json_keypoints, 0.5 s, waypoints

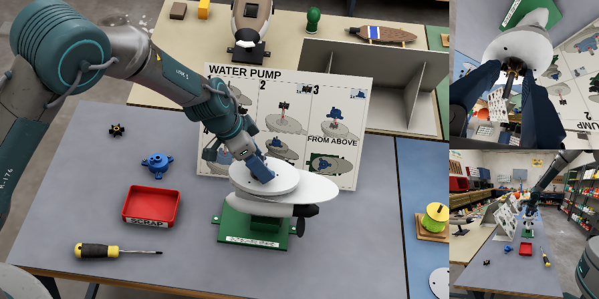R 643 -263 218, 36 -35 -86, 69 72 0, 42. Base. Camera -182 -582 1192, 61 30 -73, 47 -88 3
{"arm": {"points": [599.3, -220.7, 321.7, 621.4, -285.3, 218.1, 664.6, -240.2, 218.0]}, "base": [0.0, 0.0, 0.000]}

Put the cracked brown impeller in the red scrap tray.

{"arm": {"points": [599.5, -221.0, 333.2, 624.9, -282.0, 229.7, 661.2, -244.1, 229.6]}, "base": [-0.1, 0.2, 0.000]}
